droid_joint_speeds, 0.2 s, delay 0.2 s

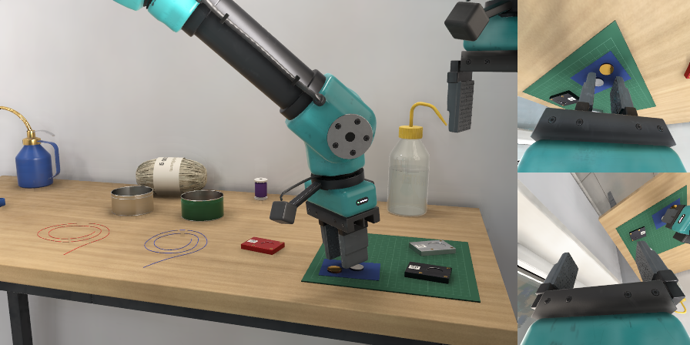R joints -6 38 82 -22 64 17, 698 -276 224, 0 0 -100, 0 100 0, 94. L joints -25 65 76 -30 41 25, 739 -65 28, 15 -5 -99, 37 93 1, 27. Camera 134 -427 289, 74 64 -21, 65 -76 -1

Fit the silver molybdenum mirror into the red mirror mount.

[0.00, 0.00, 0.00, 0.00, 0.00, 0.00, 0.00, -0.02, 0.18, -0.38, 0.10, 0.18, -0.11, 0.72]
